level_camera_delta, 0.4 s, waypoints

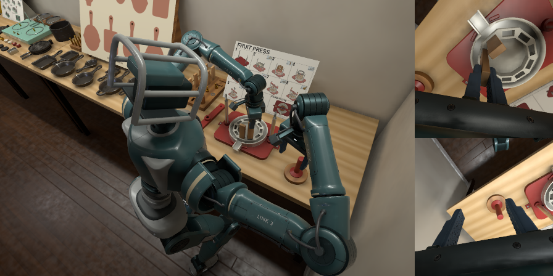R 208 603 408, 0 100 1, -60 -1 80, 69. L 127 755 689, 0 100 0, -5 0 100, 11. Base. Camera 896, -6 77 64, 100 8 0

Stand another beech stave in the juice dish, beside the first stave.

R500500500 L500521500500501500489 B500500500
